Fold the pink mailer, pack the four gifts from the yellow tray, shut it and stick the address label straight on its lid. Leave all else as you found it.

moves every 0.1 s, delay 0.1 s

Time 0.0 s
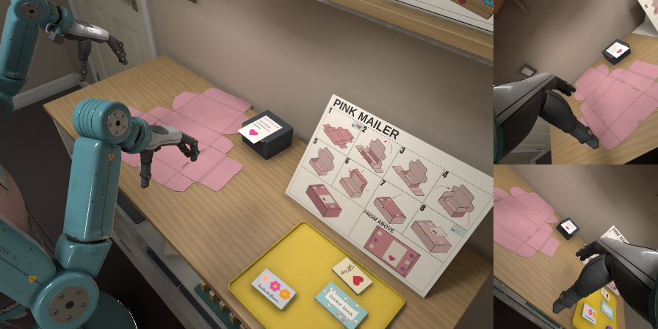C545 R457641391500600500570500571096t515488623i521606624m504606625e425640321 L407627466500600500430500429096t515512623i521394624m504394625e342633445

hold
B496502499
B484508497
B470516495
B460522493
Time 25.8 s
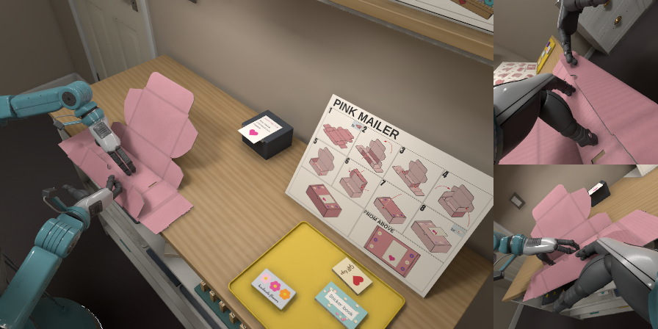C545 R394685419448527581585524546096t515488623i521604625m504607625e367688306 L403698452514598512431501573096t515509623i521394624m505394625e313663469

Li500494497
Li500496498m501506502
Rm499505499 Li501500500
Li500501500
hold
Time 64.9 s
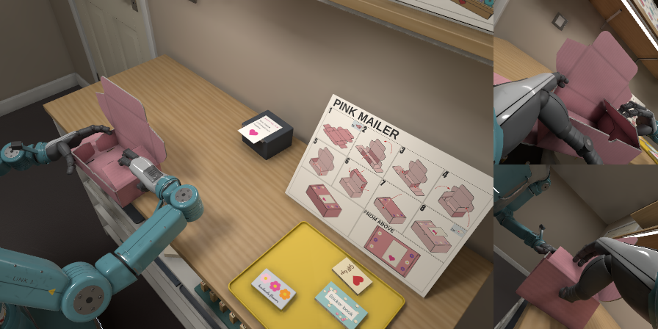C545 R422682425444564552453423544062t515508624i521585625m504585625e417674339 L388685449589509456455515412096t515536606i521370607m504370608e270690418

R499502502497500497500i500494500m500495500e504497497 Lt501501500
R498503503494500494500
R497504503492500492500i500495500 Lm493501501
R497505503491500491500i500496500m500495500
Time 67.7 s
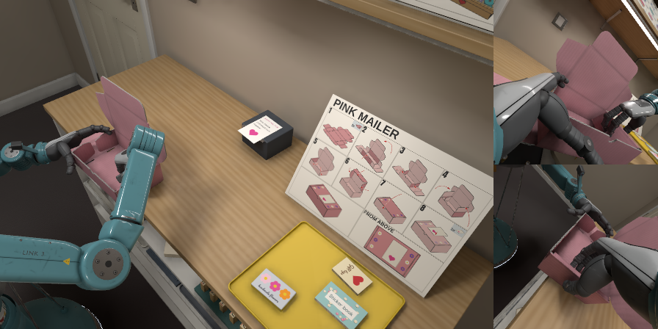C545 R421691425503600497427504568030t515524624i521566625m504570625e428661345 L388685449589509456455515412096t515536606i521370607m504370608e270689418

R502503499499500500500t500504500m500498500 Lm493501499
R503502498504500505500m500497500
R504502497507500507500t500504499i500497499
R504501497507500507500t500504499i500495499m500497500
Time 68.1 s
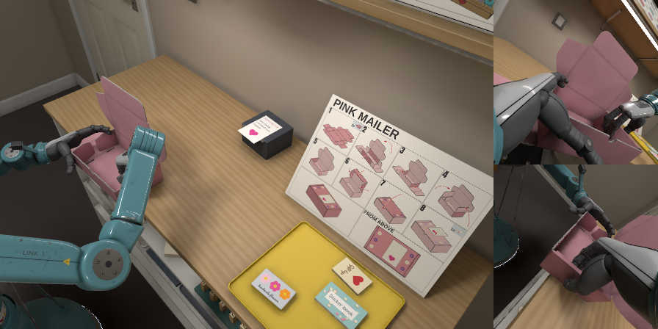C545 R422692424502600498427502568024t516527624i521565625m504567625e428661345 L388685450589509456455515412096t515536606i521370607m504370607e270689418

R504501497507500508500t500505499i500494499m500497500
R504501497507500508500 Lm493501501
R504501497507500508500t500505499i499492498m500497499
R504501497507500507500t501506499i499491498m500496499
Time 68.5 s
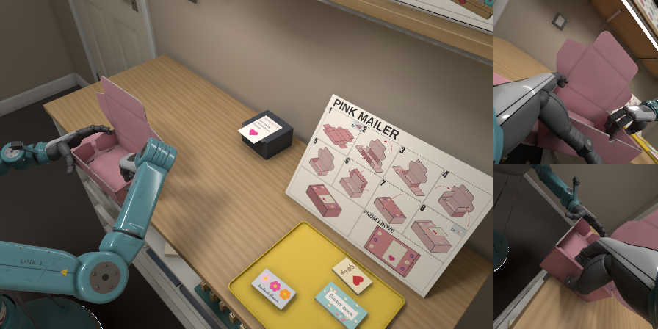C545 R422692424490599509427487568020t515530623i521565626m504565625e427664341 L388685450589509456455515412096t515536606i521370607m504370608e270689418

R505500497507500507500t501507499i499489497
R504500497506500507500t501507499i500489497m500495499
R503500498504500505500t501509498i500488496m500494498
Rt501510497i500487496
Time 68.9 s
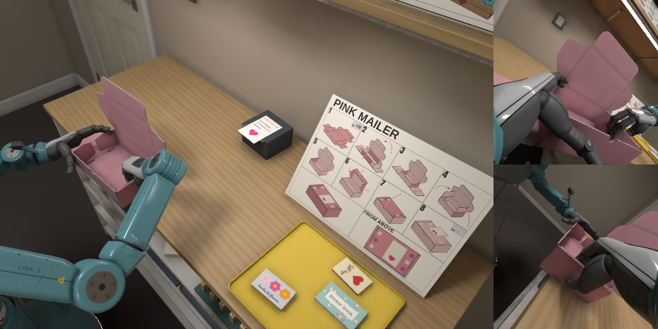C545 R423692423481597518429474566017t515532623i521564626m504564625e426666338 L388685450589509456455515412096t515536606i521370607m504370608e270689418

Rt501511497i499486496m500493498 Lm493500501
Ri499485495
Rt501512496m500493497
R502501499501500501500t502514496i499485495
hold
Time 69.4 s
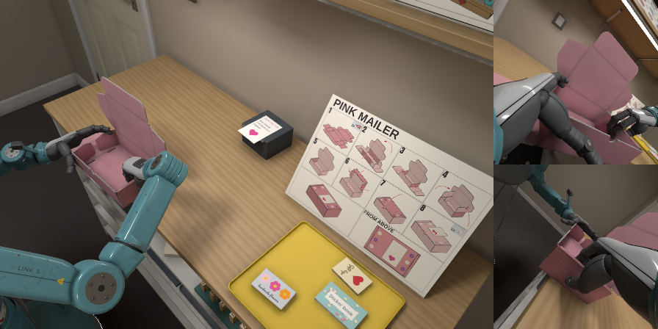C545 R423692423480596519430473566016t515532623i521563626m504563625e425666337 L388685450589509456455515412096t515536606i521370607m504369609e270689419

R501501499502500502500t502516495i499483494m500493497 Lm493501500
R501501500502500502500
R501501500502500502500t502517494i499482493m500492497
R501501500502500502500t502518494i499481493
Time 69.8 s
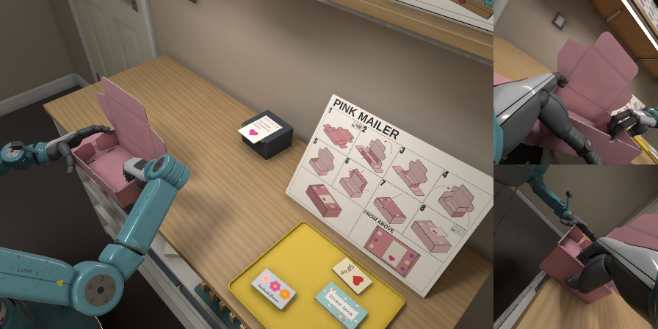C545 R423692423478595521430470565016t515533623i521563626m504563625e425667337 L388685450589509456455515412096t515536606i521370607m504369609e270689419

Rt502519493m501491496 Lm493501499
Rt502520493i499480492
hold
Rt503522492i499479492m500490496 Lm493501500
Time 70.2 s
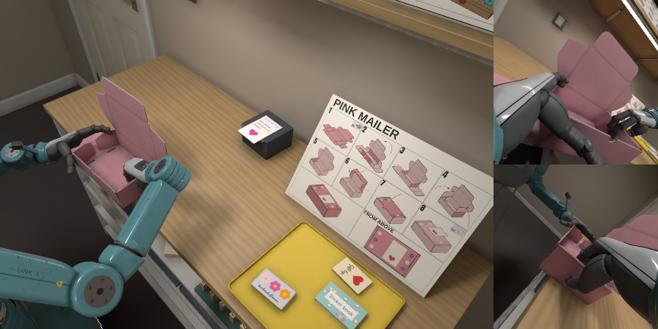C545 R424692423477595522431468564015t515533623i521563626m504563625e425667337 L388685450589509456455515412096t515536606i521370607m504369608e270689419

hold
Rt503523491i499478491
R501501500501500502500t503524490i498477490m500489495
R501501500502500502500t503525489 Lm493502501
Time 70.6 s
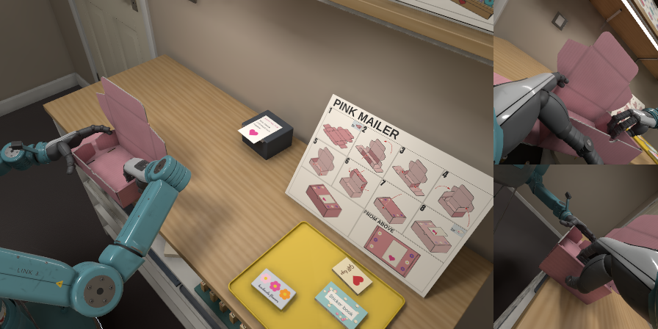C545 R424692423477595522431468564015t515533623i521562626m504563625e425667337 L388685450589509456455515412096t515536606i521370607m504369607e270689419

R501500500502500503500t503526489i499476490
R501500500502500503500i502475489m501488494
R501500500503500503500t506527488
Lm493501501
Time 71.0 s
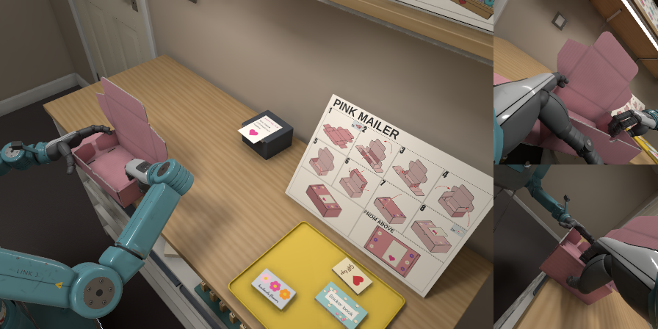C545 R424692422473593525432464563011t514534623i520559625m504560624e424667336 L388685450589509456455515412096t515536606i521370607m504370608e270689419

Rt503527488i497480490m501492497
R500500501501500501500t501526488i495481491m501493498
hold
R500500501t502526488i497480491
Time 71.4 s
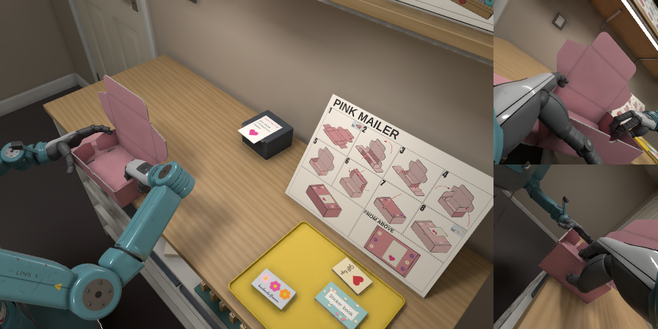C545 R424692422472592526433461563005t516537622i523556624m505557623e424668336 L388685450589509456455515412096t515536606i521370607m505369608e270689419

hold
L500504501
L497498499e498500498
L494492499497501501500e496500496
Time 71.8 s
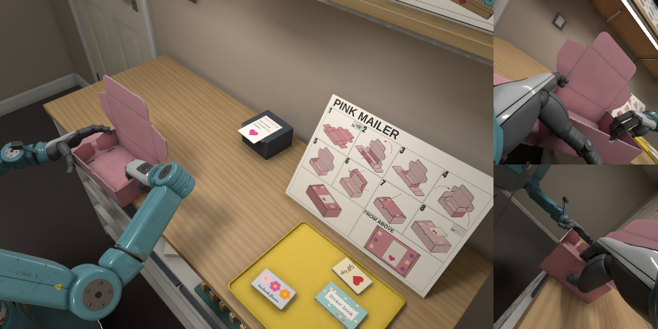C545 R424692422472592526433461563004t515537622i520556624m505557624e424668336 L388685449589509456455515412096t515536606i521370607m504369608e270689418

L490492506498503501500
L486495514499506501500m496501500
L480498525501509502500m500501500e480489541
L476499532503511502500m501499499e483487540
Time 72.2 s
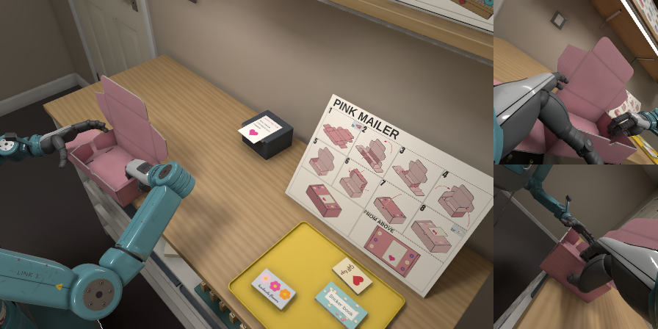C545 R424692423472592526432461563004t514538622i520556624m505557624e424668336 L383682453586510450449513415096t515536606i521370607m497371609e266688423

L478498531503510501500m506499499
L483498523503508501500m506498499
L491499513m505499500
L497500505500502500500
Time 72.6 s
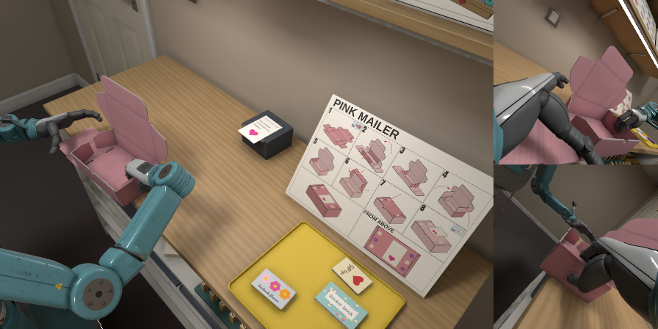C545 R424692423472592526432461563004t514538622i520556624m505557624e424668336 L374682463579514441439516422096t515536606i521370607m502370608e260684436

hold
Rt505526489i500479490m500492496 L500500500500500500500
hold
hold
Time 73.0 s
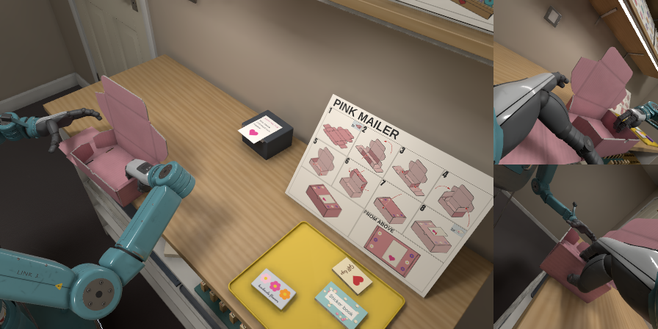C545 R424692423472592526432461563004t514538622i520556625m505557624e424668336 L374682465578514439438516423096t515536606i521370607m504369608e261684437

L500500499
hold
L500500499
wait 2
Rt503513495i500489495m500496498 L497500502t500495505i500505505m500506505
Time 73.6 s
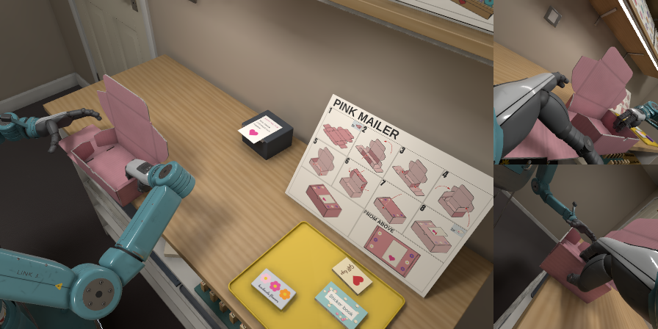C545 R424692423472592526432461563004t515538622i520556625m505557624e424668336 L374682464578514439438516423096t515536606i521370607m504369608e260684437

Rt500499500i500499500m500499500 L495500504t500489509i500511509m500512509
Ri500501500m500501500 L494500506t500488509i500511509m500512509
R500498500t500499500i500501500m500501500 L494500505t500490507i500512509m500512509
R500487500t500499500i500502500m500502500 L496500503t500494505i500511508m500511508
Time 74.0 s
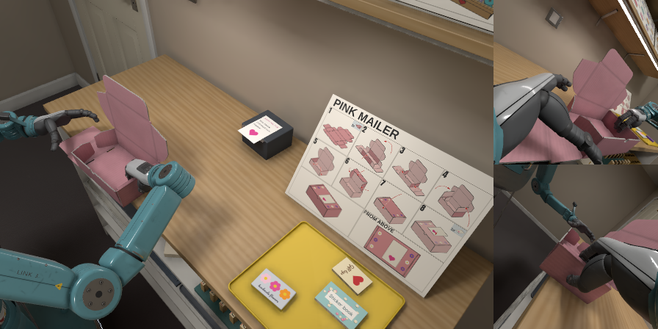C545 R424692423472592526432461563008t514536623i520558625m505559625e424668336 L372681466578514439438516423096t515526614i521381615m504381617e260683437

R500475500t500498500i500502500m500503500 Lt500496502i500511507m500512507
R500470500t500490501i500510500m500510500 Lt500497502i500513506m500513504
R501471499498500499500t501485501i500515499m500513500 Lt500496502i500514504m500513502
R503480497494500494500t501487501i501512500 Lt500493504i500511502m500511501
